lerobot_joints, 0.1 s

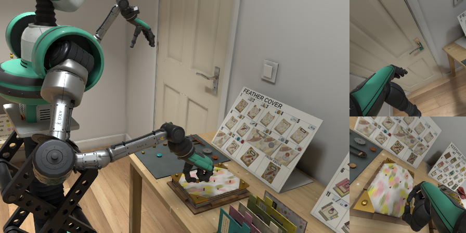R joints -34 36 31 123 33 -63 21, 337 -458 67, -1 0 -100, 94 -35 -1, 1, tips 17 35 106, 18 58 108, 6 45 63, -10 43 56, -22 41 51. L joints 59 30 -14 103 36 -112 20, 537 259 383, 0 0 -100, -100 0 0, 96, tips 15 12 123, 21 -106 124, 4 -106 125, -13 -107 122, -28 -104 102. Torso joints 321. Base. Camera -260 -1100 651, 56 74 -38, 81 -58 7
{"right_j1.pos": -34.1, "right_j2.pos": 36.0, "right_j3.pos": 31.2, "right_j4.pos": 123.3, "right_j5.pos": 33.5, "right_j6.pos": -62.6, "right_j7.pos": 21.1, "right_grip.pos": 1, "right_thumb_x.pos": 17.1, "right_thumb_y.pos": 34.8, "right_thumb_z.pos": 106.0, "right_index_x.pos": 18.5, "right_index_y.pos": 57.6, "right_index_z.pos": 108.3, "right_middle_x.pos": 6.2, "right_middle_y.pos": 44.6, "right_middle_z.pos": 62.8, "right_ring_x.pos": -9.9, "right_ring_y.pos": 43.1, "right_ring_z.pos": 55.8, "right_little_x.pos": -21.8, "right_little_y.pos": 41.5, "right_little_z.pos": 50.7, "left_j1.pos": 58.5, "left_j2.pos": 30.4, "left_j3.pos": -13.6, "left_j4.pos": 102.8, "left_j5.pos": 35.8, "left_j6.pos": -111.9, "left_j7.pos": 19.5, "left_grip.pos": 100, "left_thumb_x.pos": 15.0, "left_thumb_y.pos": 12.0, "left_thumb_z.pos": 123.1, "left_index_x.pos": 21.1, "left_index_y.pos": -105.7, "left_index_z.pos": 124.2, "left_middle_x.pos": 4.0, "left_middle_y.pos": -106.2, "left_middle_z.pos": 125.3, "left_ring_x.pos": -12.6, "left_ring_y.pos": -106.9, "left_ring_z.pos": 121.5, "left_little_x.pos": -28.2, "left_little_y.pos": -104.4, "left_little_z.pos": 102.2, "t1.pos": 321.0, "forward.pos": 0.0, "left.pos": 0.0, "turn_left.pos": 0.0}

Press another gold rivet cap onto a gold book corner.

{"right_j1.pos": -34.3, "right_j2.pos": 35.7, "right_j3.pos": 31.1, "right_j4.pos": 122.1, "right_j5.pos": 33.0, "right_j6.pos": -61.5, "right_j7.pos": 20.6, "right_grip.pos": 0, "right_thumb_x.pos": 19.1, "right_thumb_y.pos": 46.8, "right_thumb_z.pos": 100.0, "right_index_x.pos": 20.5, "right_index_y.pos": 44.6, "right_index_z.pos": 100.3, "right_middle_x.pos": 6.2, "right_middle_y.pos": 44.4, "right_middle_z.pos": 62.9, "right_ring_x.pos": -10.0, "right_ring_y.pos": 43.4, "right_ring_z.pos": 55.7, "right_little_x.pos": -21.2, "right_little_y.pos": 41.1, "right_little_z.pos": 51.3, "left_j1.pos": 58.5, "left_j2.pos": 30.5, "left_j3.pos": -13.6, "left_j4.pos": 102.8, "left_j5.pos": 35.8, "left_j6.pos": -111.9, "left_j7.pos": 19.5, "left_grip.pos": 100, "left_thumb_x.pos": 15.0, "left_thumb_y.pos": 12.0, "left_thumb_z.pos": 123.1, "left_index_x.pos": 21.1, "left_index_y.pos": -105.7, "left_index_z.pos": 124.2, "left_middle_x.pos": 4.0, "left_middle_y.pos": -106.2, "left_middle_z.pos": 125.3, "left_ring_x.pos": -12.6, "left_ring_y.pos": -106.9, "left_ring_z.pos": 121.5, "left_little_x.pos": -28.2, "left_little_y.pos": -104.4, "left_little_z.pos": 102.2, "t1.pos": 321.0, "forward.pos": 0.0, "left.pos": -0.1, "turn_left.pos": 0.0}
